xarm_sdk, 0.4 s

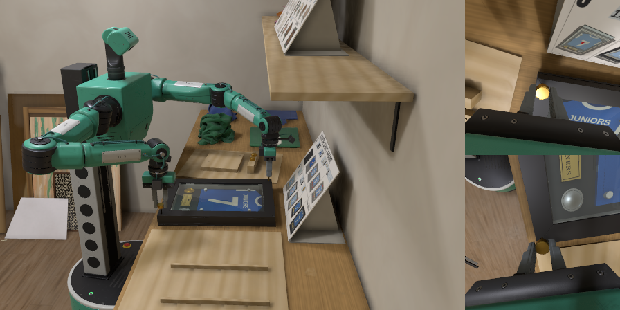R 382 -423 81, -1 0 -100, 99 17 0, 24. L 730 -61 79, 0 0 -100, 16 -99 0, 24. Base. Camera 926 -1792 831, -19 91 -36, 98 20 -1
right.set_servo_cartesian([381.7, -423.3, 81.0, -179.7, -0.3, 99.8])
right.set_gripper_position(184)
left.set_servo_cartesian([729.8, -60.8, 78.8, -179.9, 0.2, 9.1])
left.set_gripper_position(184)
base.move(0.0, 0.0, 0.0)

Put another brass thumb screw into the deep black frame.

right.set_servo_cartesian([382.0, -423.1, 69.8, -179.9, -0.3, 99.8])
right.set_gripper_position(0)
left.set_servo_cartesian([729.3, -60.6, 67.6, -179.9, 0.2, 9.1])
left.set_gripper_position(1)
base.move(0.0, 0.1, 0.0)
